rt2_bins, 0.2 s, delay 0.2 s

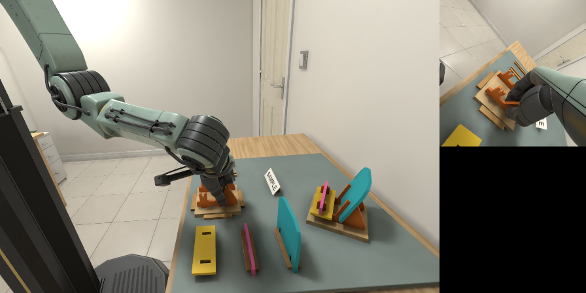R 488 -252 895, 22 2 -97, 20 98 6, 1, tips 20 45 148, 31 66 150, 8 65 149, -13 51 67. Camera 381 -684 1241, 22 89 -41, 96 -27 -6

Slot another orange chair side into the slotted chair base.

0 128 129 125 124 131 126 255 127 128 129 128 127 128 128 128 128 128 128 128
